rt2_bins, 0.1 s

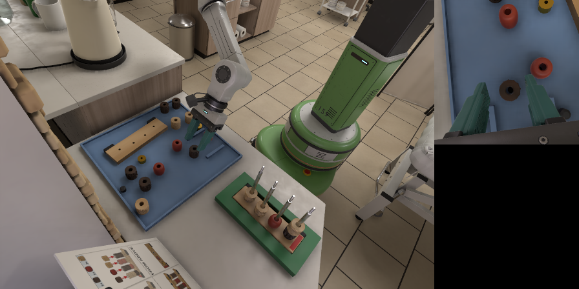R 782 71 796, 48 14 -87, 28 -96 0, 48. Base. Camera 1004 497 1366, -38 -52 -77, -88 47 11

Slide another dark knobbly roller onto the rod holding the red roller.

0 128 128 123 128 128 128 126 128 128 128
